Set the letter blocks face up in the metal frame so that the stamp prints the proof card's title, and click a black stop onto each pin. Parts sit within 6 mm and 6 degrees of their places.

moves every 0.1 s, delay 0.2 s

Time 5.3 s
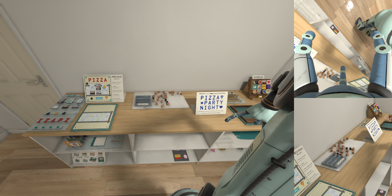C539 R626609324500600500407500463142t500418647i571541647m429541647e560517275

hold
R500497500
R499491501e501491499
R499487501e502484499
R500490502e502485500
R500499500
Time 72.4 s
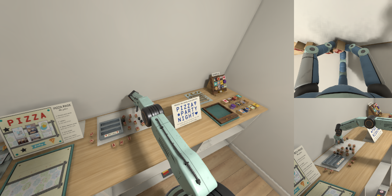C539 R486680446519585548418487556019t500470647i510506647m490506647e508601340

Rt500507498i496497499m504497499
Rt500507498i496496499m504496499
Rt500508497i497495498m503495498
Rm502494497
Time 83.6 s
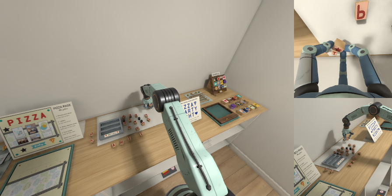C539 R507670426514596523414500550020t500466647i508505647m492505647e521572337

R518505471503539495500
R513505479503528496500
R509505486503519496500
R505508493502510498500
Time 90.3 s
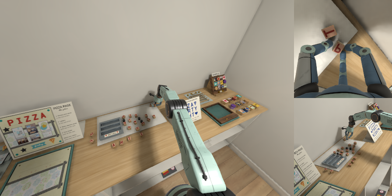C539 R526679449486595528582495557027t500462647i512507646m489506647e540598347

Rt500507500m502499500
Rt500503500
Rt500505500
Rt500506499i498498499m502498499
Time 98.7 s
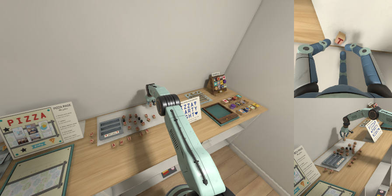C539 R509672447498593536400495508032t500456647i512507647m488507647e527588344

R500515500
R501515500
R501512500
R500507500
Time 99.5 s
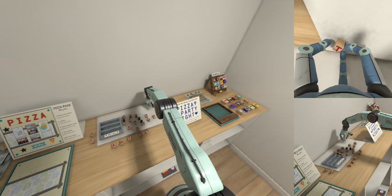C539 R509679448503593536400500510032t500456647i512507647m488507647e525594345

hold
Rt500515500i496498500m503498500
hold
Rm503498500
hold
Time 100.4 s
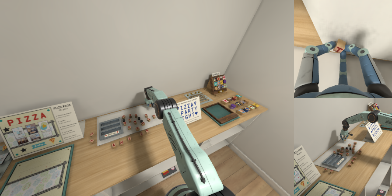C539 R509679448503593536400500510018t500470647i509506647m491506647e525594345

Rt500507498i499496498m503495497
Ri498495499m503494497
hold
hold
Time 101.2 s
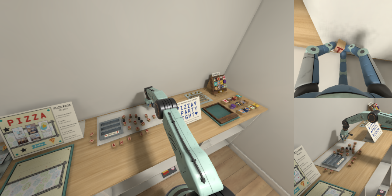C539 R509678448503593536400500510016t500471647i508505647m492505646e525593344

R502485492497508501500
R503493484496517503500
R505498473494528504500
R506498465493537505500
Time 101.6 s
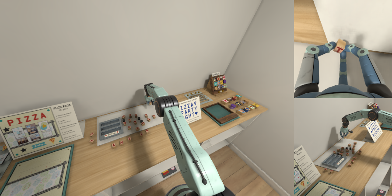C539 R509671445505594533402499518016t500471647i508505647m492505646e525586343

R507498459492544504500
R508499455492548503500
R508500454493550500500
R509500453494551498500
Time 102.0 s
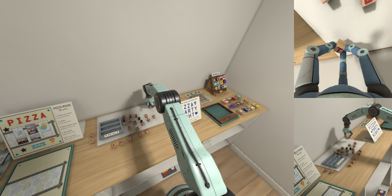C539 R512670430513597519427497568016t500471647i508505647m492505646e524575339

R509501454496550495500
R508501455497549493500
R507503459498544491500
R506505465499538491500
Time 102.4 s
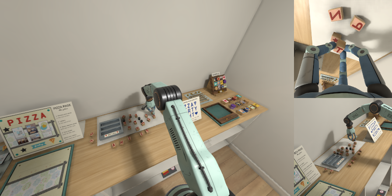C539 R516670409524597499494503600016t500471647i508505647m492505646e522568336

R505505473500529492500
R504505482500518495500
R502509491500509497500
R500512497499503499500
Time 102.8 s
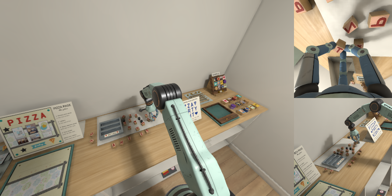C539 R519672395531594485543500590016t500471647i508505647m492505646e521566334

R499513500
R500511501
R501510500
R500507500
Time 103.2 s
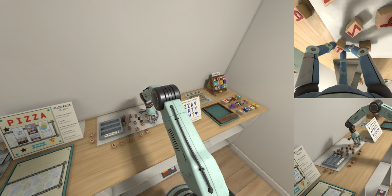C539 R519677393532593483547500588016t500471647i508505647m492505646e520570336

R500504500
hold
hold
hold
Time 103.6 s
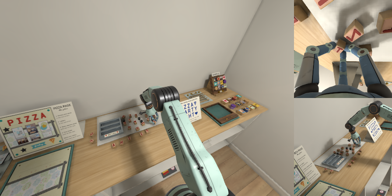C539 R519679394532593483547500588016t500471647i508505647m492505646e520571336

Rt500480499i503502500m494503500
Ri504502500m491505499
Rt500480498i505503500
Rt500494500i502501501m498502501
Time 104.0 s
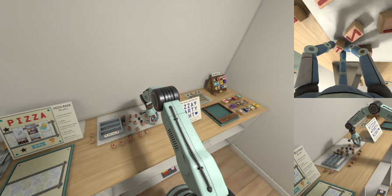C539 R519679393532593483547500588029t500457647i510506647m488507645e520571336

Rt500503500i500501500m502499501
Rt500506501i499500500m504498501
Rt500505500
Rm502499500
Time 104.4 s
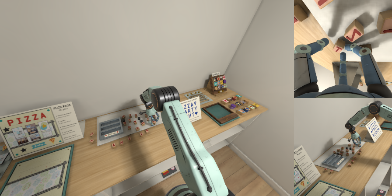C539 R519679393532593483547500588035t500454646i512507647m487508646e520571336

hold
hold
R500494500
R500487500
R500479500
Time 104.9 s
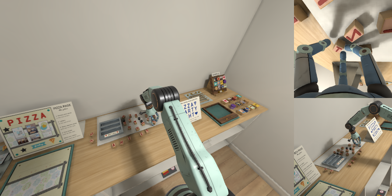C539 R519678393532593483547500588031t500456646i512507647m488507646e520570336

R500475500
R500478500
R500484500
R500492500
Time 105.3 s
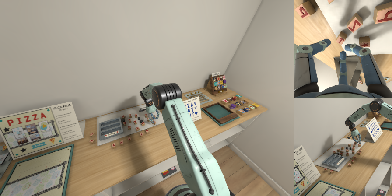C539 R519669394531593483547500588031t500456646i512507647m488507646e521565334

hold
hold
hold
B500503500
B500508500
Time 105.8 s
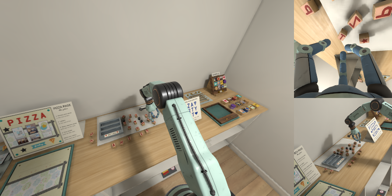C539 R519667393532593483547500588031t500456646i512507647m488507646e521564333

B500514500
B500520500
B500525500
B500529500
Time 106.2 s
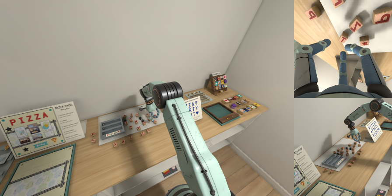C539 R519667393531593483547501588031t500456646i512507647m488507646e521564333

B500532500
R499499500 B500534500
B500536500
B500536500
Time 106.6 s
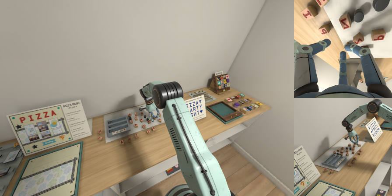C539 R519667393532593483547500588031t500456646i512507647m488507646e523564334

B500536500
B500533500
B500531500
B500528500
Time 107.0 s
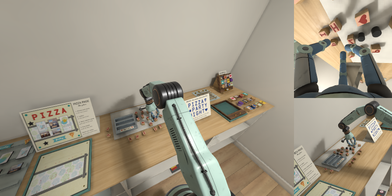C539 R519667394532593483547500588031t500456646i512507647m488507646e522564333

B500524500
B500519500
B500513500
B500508500
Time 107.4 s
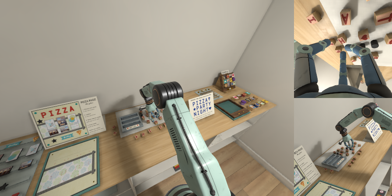C539 R519667394532593483547500588031t500456646i512507647m488507646e522564333

hold
hold
hold
hold
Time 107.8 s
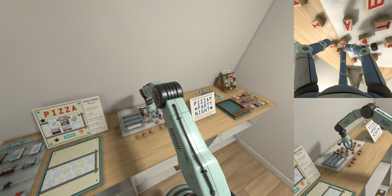C539 R519667394532593483547500588031t500456646i512507647m488507646e521564333

hold
R490500496499495503500
R479501492499488507500
R465502487499481511500
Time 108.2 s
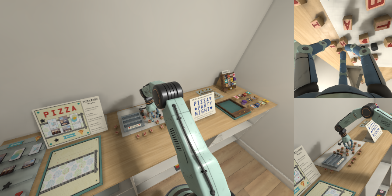C539 R517667393530594483545502590031t500456646i512507647m488507646e521563333

R455502483499475513500
R446503480500470515500
R444503479501468516500
R448503480502469514500
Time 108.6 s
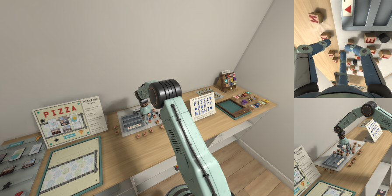C539 R499668387518598491509507599031t500456646i512507647m488507646e516557327

R454502482503473512500
R467501488503481509500
R478501492502487506500
R490501496501494503500
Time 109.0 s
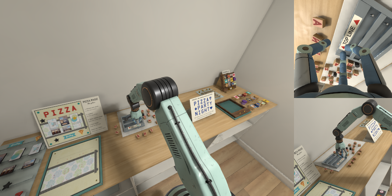C539 R479669380503600499469502595031t500456646i512507647m488507646e510553321

R497500499
R499500500500500501500
hold
hold
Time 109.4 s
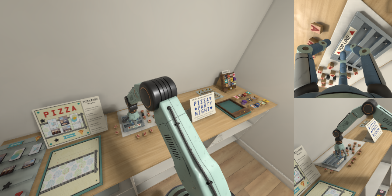C539 R476669379500600500464500593031t500456646i512507647m488507646e510552320

hold
Rt500519501i509505499m491505500
Ri510506500m489506500
Ri512506501m488506501
Rt500505499i514508501m486508501
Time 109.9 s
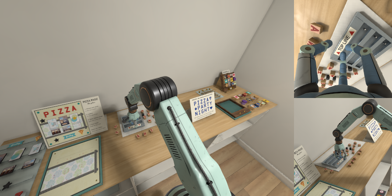C539 R476669379500600500464500593031t500470647i517510646m483510646e510552320

Ri514508501m486508501
Ri514508500m486508500
Ri514508499m486508499
Ri512507499m488507499
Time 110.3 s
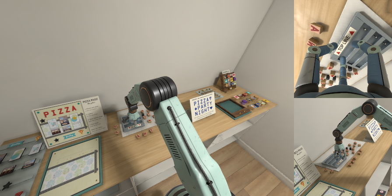C539 R476669379500600500464500593052t500475646i533519647m466519647e510552320

hold
hold
hold
hold
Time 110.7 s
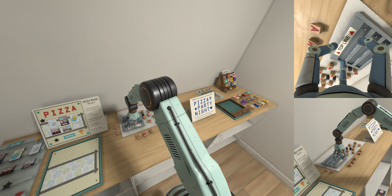C539 R476669379500600500464500593069t500476646i545526647m455526646e510552320

R499502501
R498506501
R499510501
R500512500
R500513500
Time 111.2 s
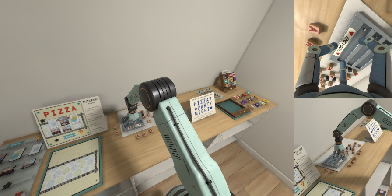C539 R475672379500600500464500593070t500476646i545526646m455526646e509554321

R500512500
R500510500
R500507500
R500504500
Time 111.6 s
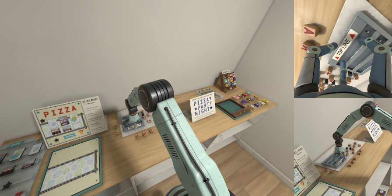C539 R475677379500600500464500593070t500476646i545526646m455526646e508557323

R500502500
hold
hold
hold
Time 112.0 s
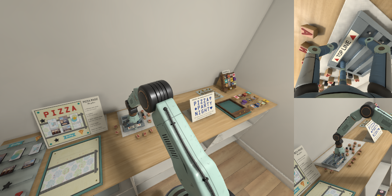C539 R475678379500600500464500593070t500476646i545526646m455526646e508557323

R501500497
R502500495
R503500492
R505500489i501500500
R506501486i501497500m500497500
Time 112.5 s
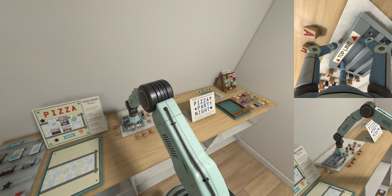C539 R476678377500600500464499593071t500476646i545528646m455528646e508556322

R506501484i501491500m500490500
R505501486i500484500m500483500
R504501489i499481500m502481500
R503501493i497480499m502480499
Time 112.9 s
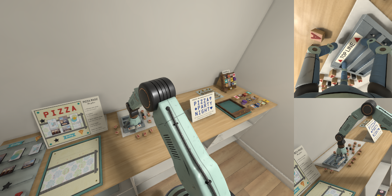C539 R477678373499600501464499593073t500476646i546530646m455530646e509553320

hold
hold
hold
R500500499
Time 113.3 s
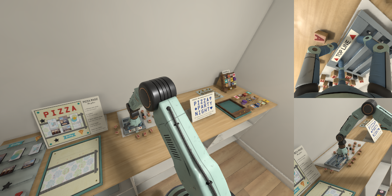C539 R478678372499600501464499593066t500476646i546519646m455518647e509553320

R499500502
R500495501
R500490499i500513500m500514500
R500485499t500502500i504520500m496521500
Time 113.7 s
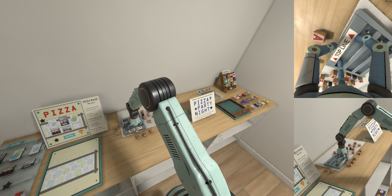C539 R477677373500600500464500593064t500474647i545515646m455514646e509553320

R500482500t500501500i503520499m497520499
R500485500i501504500m499504500
R500491500i499495500m501495500
Ri499493501m501493501
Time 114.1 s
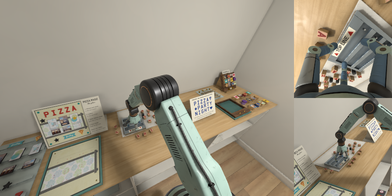C539 R477671373500600500464500593077t500476647i547534646m453534646e510549318

Ri499495500m501495500
R500500500
R503500502500506500500
R507500505500514500500
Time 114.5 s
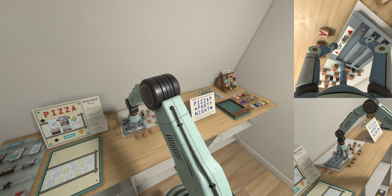C539 R477670373500600500464500593071t500476647i546527646m454527646e511549318

R513500509500524500500
R518500513500534500500
R521500516500541500500
R523501517500545500500t500499500
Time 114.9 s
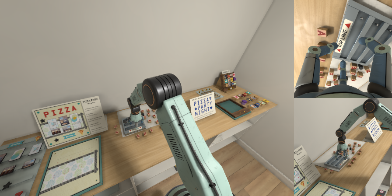C539 R483670376500600500498500600070t500476647i545526646m454526646e513549319

R524501518500547500500
R524500518500547500500
R524500518500547500500
R524500517500547500500
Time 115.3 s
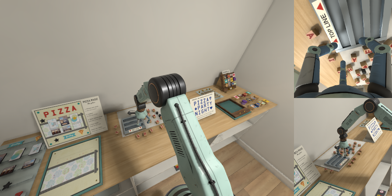C539 R493670384500600500562500578071t500475647i545526646m454526646e518551323

R525500518500548500500
R524500518500547500500
R524501518500548500500
R524500517500548500500
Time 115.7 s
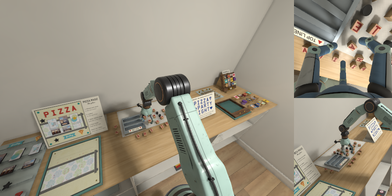C539 R503670392499600500598501519071t500475647i545526646m454526646e524553327

R525500518500548500500
R524501518500547499500
R522502517500544499500
R520504514500539500500
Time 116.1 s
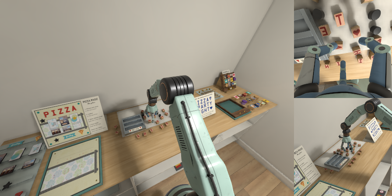C539 R513670398499600500591501458071t500475647i546526646m454526646e528555330

R515504511500530500500
R510503507500520500500
R505501504500511500500
R502500502500504500500
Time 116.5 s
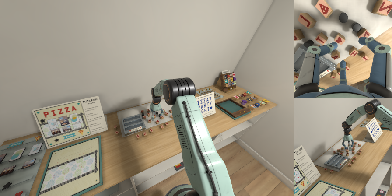C539 R521672404500600500555500416071t500475647i545526646m454526646e532560333

hold
hold
Rt500495500i497498500m503498500
Rt500482500i486492501m514492501
Ri491495503m510494503
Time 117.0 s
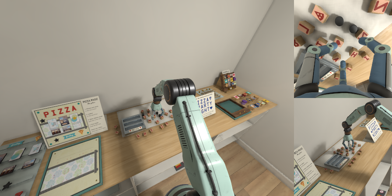C539 R521672404500600500552500414071t500474647i545526646m455526646e533560334

Ri491495503m509495503
Ri489494502m511494502
Ri487493500m513493500
Ri486492499m514492499
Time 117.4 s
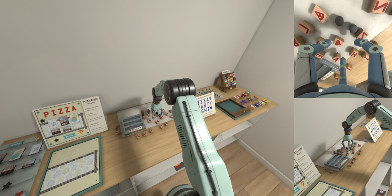C539 R521672404500600500552500414063t500457647i533519650m467519650e533560334

Ri486492498m514492498
Ri488493497m512493497
Ri492495498m508495498
hold
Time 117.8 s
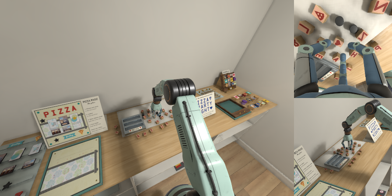C539 R521672404500600500552500414037t500457647i516509648m484509648e533560334

hold
R500504499500501500500
R500508498
R500514498500501499500
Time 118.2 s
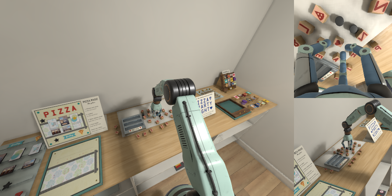C539 R521672404500600500552500414031t500457647i512507647m488507647e533560334

R500517499
R500514500
R500508501
R500503500
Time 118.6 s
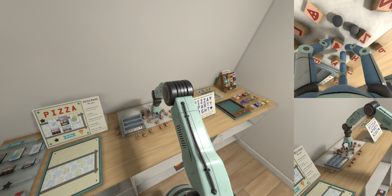C539 R521678404500600500551500414031t500457647i512507647m488507647e532563336

hold
hold
Rt500509500i497498500m503498500
hold
hold
